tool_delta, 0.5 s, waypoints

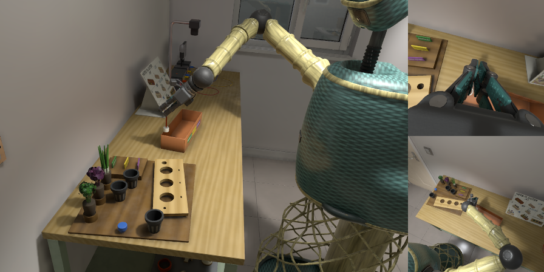R -131 539 1236, -68 72 11, 17 0 99, 4. Base. Camera 735, 4 47 88, 100 -8 0

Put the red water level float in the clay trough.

R445511532500500499498 B500500500
